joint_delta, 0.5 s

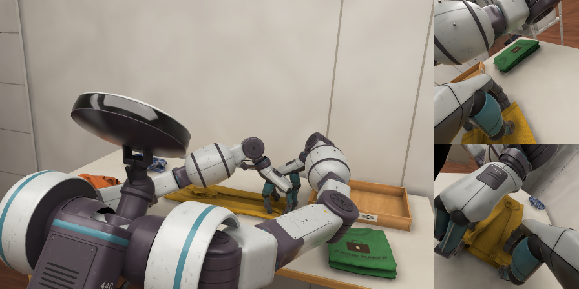R joints 119 25 -62 48 102 -90 -71, 948 -161 829, 0 -1 -100, -6 100 -1, 34, tips 22 30 153, 30 85 154, 6 85 154. L joints 110 11 -58 75 83 -79 -31, 820 -169 828, 0 0 -100, -5 100 0, 34, tips 21 -31 153, 30 -85 155, 6 -85 154. Torso joints 233. Base. Camera -482 -473 1487, 88 37 -30, 40 -92 3

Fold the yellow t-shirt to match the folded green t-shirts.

R493497501495497505494501t500500500i500501500m500500500 L493500499498497504495501t500500500i500501500m499499501 B500500500
